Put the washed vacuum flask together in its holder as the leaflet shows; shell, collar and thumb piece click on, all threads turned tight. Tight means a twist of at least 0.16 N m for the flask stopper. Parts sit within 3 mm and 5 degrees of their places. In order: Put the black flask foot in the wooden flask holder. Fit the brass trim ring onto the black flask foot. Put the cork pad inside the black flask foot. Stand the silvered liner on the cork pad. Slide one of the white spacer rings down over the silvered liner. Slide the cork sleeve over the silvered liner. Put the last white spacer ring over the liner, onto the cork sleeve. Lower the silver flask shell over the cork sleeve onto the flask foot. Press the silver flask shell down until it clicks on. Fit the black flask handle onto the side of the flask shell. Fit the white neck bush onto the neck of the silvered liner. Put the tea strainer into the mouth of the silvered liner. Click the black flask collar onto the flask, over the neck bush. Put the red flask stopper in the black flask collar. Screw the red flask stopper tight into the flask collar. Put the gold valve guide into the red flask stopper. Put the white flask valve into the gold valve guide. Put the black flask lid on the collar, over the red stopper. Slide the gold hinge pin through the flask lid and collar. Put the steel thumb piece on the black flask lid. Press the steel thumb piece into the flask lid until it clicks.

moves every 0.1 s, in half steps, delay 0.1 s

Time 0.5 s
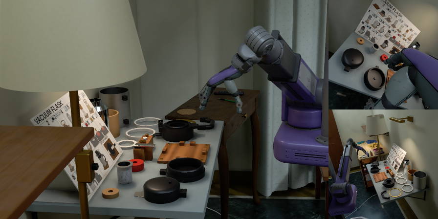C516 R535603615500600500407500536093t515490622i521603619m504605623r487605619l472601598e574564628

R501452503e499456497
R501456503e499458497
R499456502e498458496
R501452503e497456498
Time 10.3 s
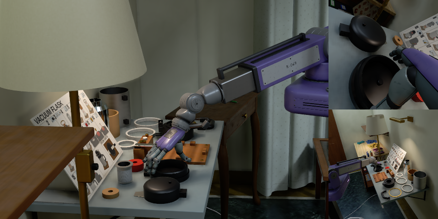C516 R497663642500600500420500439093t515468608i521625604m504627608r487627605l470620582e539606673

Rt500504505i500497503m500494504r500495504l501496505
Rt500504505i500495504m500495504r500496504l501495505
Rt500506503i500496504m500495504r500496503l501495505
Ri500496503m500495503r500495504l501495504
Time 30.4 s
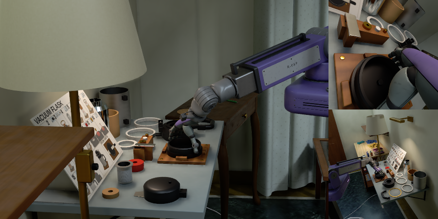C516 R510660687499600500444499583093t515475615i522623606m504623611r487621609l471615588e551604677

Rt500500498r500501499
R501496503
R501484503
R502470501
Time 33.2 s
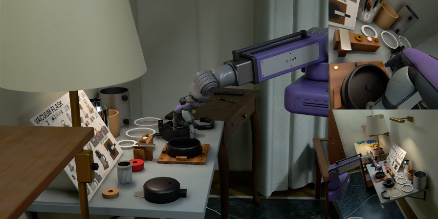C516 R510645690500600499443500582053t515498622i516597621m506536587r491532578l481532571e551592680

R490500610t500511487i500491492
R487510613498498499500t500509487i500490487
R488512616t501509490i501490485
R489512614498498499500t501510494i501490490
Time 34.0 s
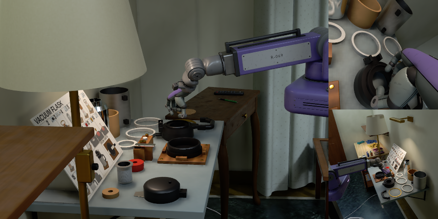C516 R505646734503600495441505580015t517524605i517573605m506536587r491532578l481532571e548591718

R489512614498498499500t500501498i501497498m500500498r500499498l501500499
R490512612498498499500t500495499i501497499m500501500r500499500l501500500
R489512614501498498500t500499500i500495500r501500500
R487512613501498498500t500503500i500496500r500500501
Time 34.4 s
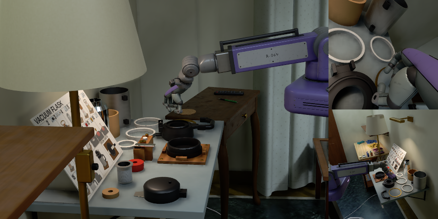C516 R502649757504600493439508579009t517528603i518568605m506536586r491531577l481532570e545593738

R487514613498498499500t500504500i500498500
R490520605498498499500t500503500
R492528590500498500500t501502499i501496498m500499499r500500498l501500499
R494546558500498500500t500499500i500499500m501500500r500500499l501500500
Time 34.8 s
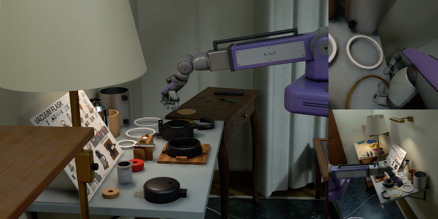C516 R500653779506599492438510578005t517530604i518564605m506537587r491531579l482532571e541596757

R498560525t500499500i500499500
R501560506t500501501i500502501m500500501l500500501
R502548501500500500500i500501500
R502526501
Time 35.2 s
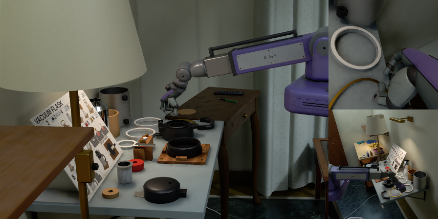C516 R499665787506599492437510577004t518531604i518563605m507536587r491531578l482532570e539607764

R502508501
hold
hold
hold
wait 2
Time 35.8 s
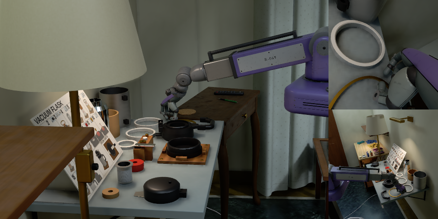C516 R499667787506599491437511577003t518532604i518564604m506536587r491531578l481532571e539608764

R504496500
hold
R503498499
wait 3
R502506501
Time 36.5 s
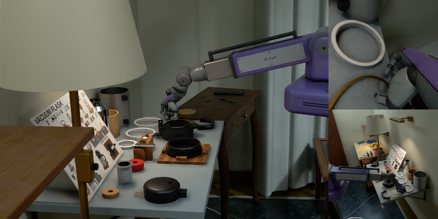C516 R499667787506599491437511577003t518532604i518564604m506536587r491531578l481532571e539608764

R502514501501498498500
R501518503
R499514502
R502508501
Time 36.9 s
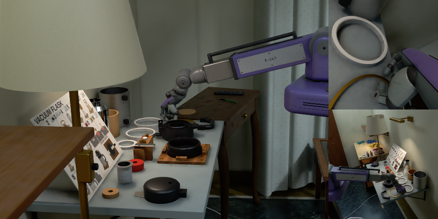C516 R499670787507599492437511577003t518532604i519563604m506536587r491531578l481532571e539610764

hold
R503504499i499502502
hold
Ri499502503
Rt500503500i500499502
Rt500505500i500497501
Ri501496501
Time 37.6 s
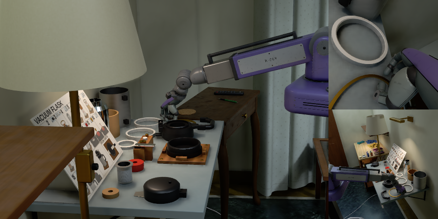C516 R499670787507599492436510577002t518532604i518562604m506536587r491531578l481532571e539611764

Rt500504500i501496500
Ri501496500
Ri500496500
Rt500502500i500496500
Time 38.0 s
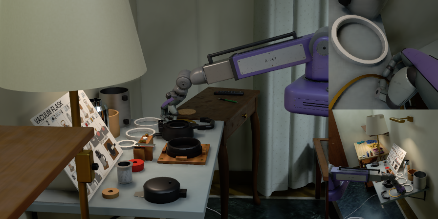C516 R499671787507599492437511577000t518538604i520556603m506536587r491531578l481532571e539611764

Rt500503500i500501501
Rt501508494i502492495m500500498r500500498l501500499
Rt503518486i504484486m500498496r500499496l502499497
Rt504524479i506478479m500498496l502499496
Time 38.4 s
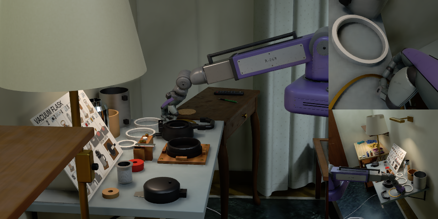C516 R499671787507599492437511577000t518540603i520553602m506536585r491531577l482532569e539611764

Rm500498496r500499496l502499496
Rt504525480i506479480m500498496r500499496l502500496
Rm500498496r500499496l502500496
Rm500499496r500499496l501500496
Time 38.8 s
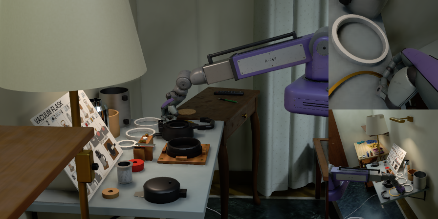C516 R499671787507599492437511577000t518541603i520553602m506533581r492530573l483531565e539611764

Ri506478479m500499496r500499496l501499496
Rt504524479m501499496r500499496l500500496
R502498501m501499496r500499496
R502490501m500499496r500499496
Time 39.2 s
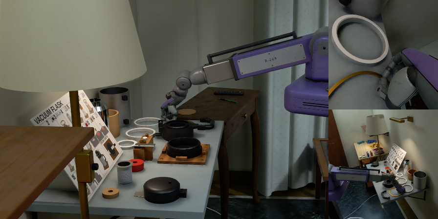C516 R499671787507599492437511577000t518541603i520553602m507532576r492528568l483530559e539611764

R502482501i506479478r500500496l500501498
R502476501m500500497
R502474501
R502464501499498502500m500501498r500500497
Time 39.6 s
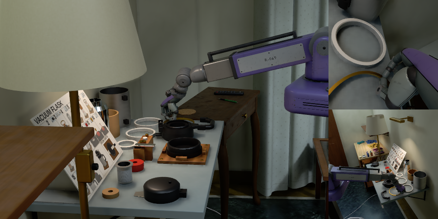C516 R499667787507599492437511577000t518541603i520553602m507531572r492528565l483531557e539609764

R503452499501496503500
R502428494501492503500
R501412484502488501500
R501422453501484503500
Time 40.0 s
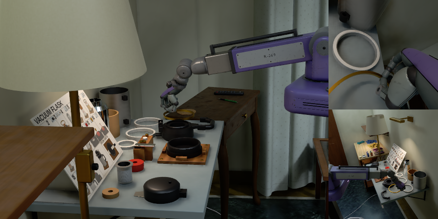C516 R499656786506600493433509574000t518541603i520553602m507532571r492528564l483531556e540601763

R498446421502482504500
R498470399502484504500
R498486392501486503500
R497494389499486502500
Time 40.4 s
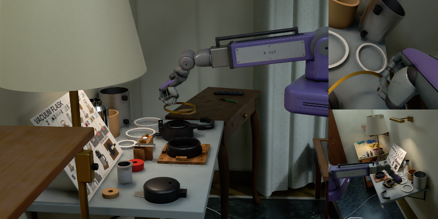C516 R498646770504600496425506566000t518541603i520553602m507532571r492528564l483531556e543591753

R497496389499484502500
R499494390500484504500
R499494390500486504500
R498494387500486504500
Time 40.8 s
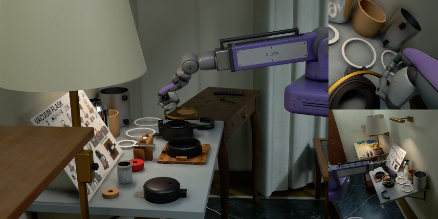C516 R497645747503600497418504558000t518541603i520553602m507532571r492528564l483531556e545591736

R496494391499486502500
R497494389499486502500
R498494392501486503500
R497494389500484504500
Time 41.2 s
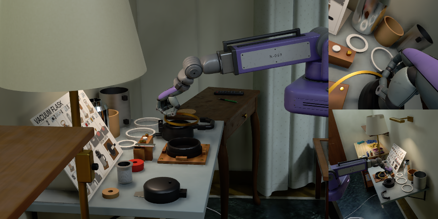C516 R496644724501600498413502550000t518541603i520553602m507532571r492528564l483531556e546590719

R498494392498484503500
R498494392499486502500
R497498396501486503500
R497514422501488503500
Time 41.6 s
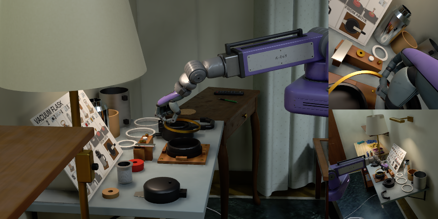C516 R495643701499600499409500540000t518541603i520553602m507532571r492528564l483531556e547590702

R498532454499490502500
R500538481
R502534494497496501500
R502520501
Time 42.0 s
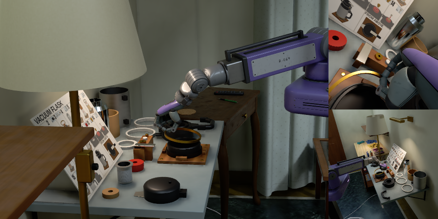C516 R495651692498600499406498535000t518541603i520553602m507532571r492528564l483531556e547596694

hold
R502498501500500500500
R502498501
hold
Rt503524480i506478477m500500499r500501499
hold
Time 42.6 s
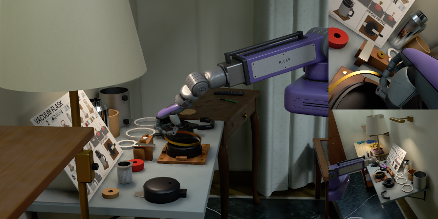C516 R495652692498600499406498534000t518541603i520553602m507532571r492528564l483531556e547597694

R501498503
hold
hold
hold
R503502507
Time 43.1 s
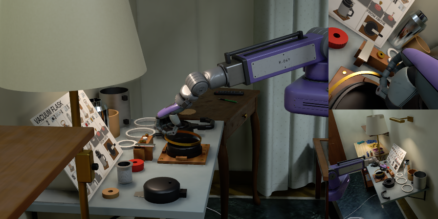C516 R495652692498600499406498534000t518541604i520553602m507532570r492529564l483531556e547597694

R503506514501498498500
R505508515
R504508512
R503506507
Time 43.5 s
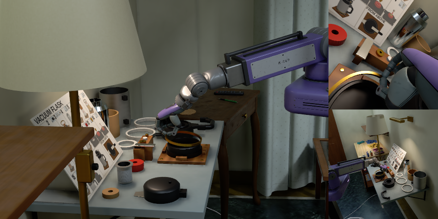C516 R495653694499600499406499533000t518541604i520553602m507532570r492529564l483531556e547598696

hold
hold
hold
R502506501502500501500
R502516501
